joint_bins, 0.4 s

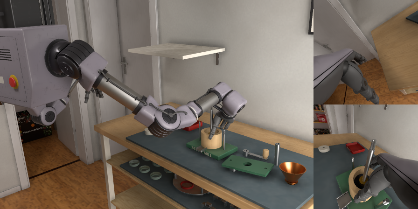R joints 25 42 72 76 -79 -23, 536 -463 98, -14 40 -91, 94 33 0, 83, tips 15 -2 126, 25 95 126, 5 96 125, -11 40 63, -27 37 57. L joints 21 2 108 2 -92 1, 556 281 150, 0 0 -100, -100 0 0, 96, tips 15 12 123, 26 -105 124, 5 -106 125, -16 -106 122, -40 -102 103. Torso joints 524. Base. Camera -636 -1012 641, 77 55 -30, 57 -82 -5

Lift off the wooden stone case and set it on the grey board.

128 133 136 133 125 135 181 128 128 128 128 128 128 128 128 128 128 128 126 128 128 127 128 128 128 128 128 128 255 128 128 128 128 128 128 128 128 128 128 128 128 128 128 128 128 128 128 128
